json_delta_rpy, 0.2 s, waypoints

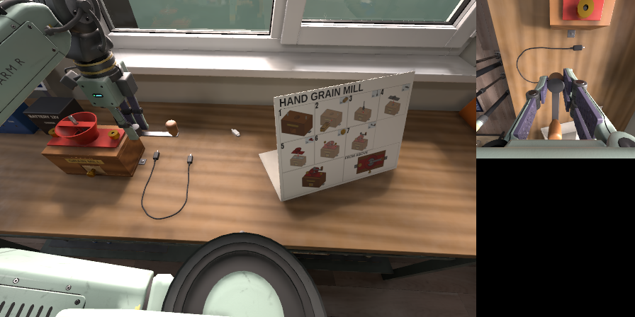R 568 278 1009, -1 -1 -100, 100 2 -1, 24. Base. Camera 231 4 1342, 61 4 -79, 6 -100 0

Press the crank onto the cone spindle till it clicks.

{"arm": {"position": {"x": 22.2, "y": 96.9, "z": 18.9}, "rotation": {"roll": 0.7, "pitch": -0.3, "yaw": -0.5}, "grip": 0.09}, "base": {"forward": -0.4, "left": 0.7, "turn_left": 0.0}}
